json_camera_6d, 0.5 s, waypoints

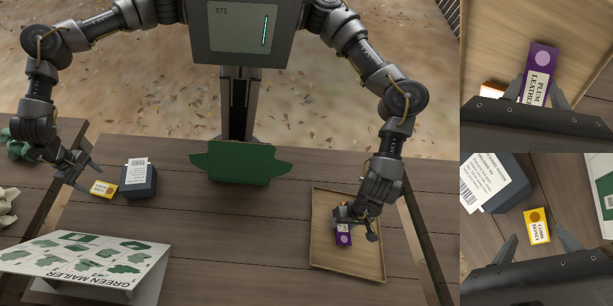R -509 102 870, 24 58 78, -26 81 -52, 78. L 410 266 858, -1 60 80, -100 -6 2, 51. Base. Camera 1690, 1 -54 -84
{"right": {"position": [-0.509, 0.102, 0.870], "rotation": [0.936, 0.072, -0.345, -0.255, 0.814, -0.522], "gripper": 0.078}, "left": {"position": [0.410, 0.266, 0.858], "rotation": [-0.060, 0.795, -0.604, -0.998, -0.057, 0.025], "gripper": 0.051}, "base": [0.000, 0.000, 0.000]}

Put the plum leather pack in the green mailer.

{"right": {"position": [-0.508, 0.102, 0.870], "rotation": [0.936, 0.072, -0.345, -0.255, 0.813, -0.523], "gripper": 0.078}, "left": {"position": [0.405, 0.240, 0.833], "rotation": [-0.062, 0.796, -0.602, -0.998, -0.058, 0.025], "gripper": 0.045}, "base": [0.000, 0.000, 0.000]}
